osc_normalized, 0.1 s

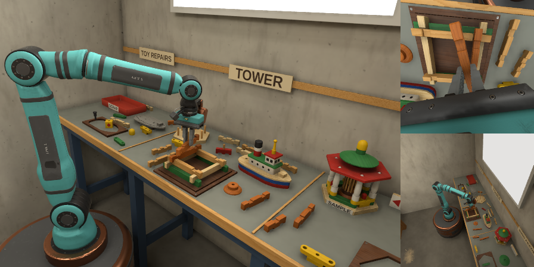R 534 -112 131, -1 1 -100, -67 75 1, 15. Base. Camera 155 -1129 636, 36 85 -40, 93 -38 4

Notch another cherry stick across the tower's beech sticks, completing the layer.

[0.061, -0.109, -0.023, 0.001, -0.005, -0.099, 1.00, 0.000, 0.000, 0.000]
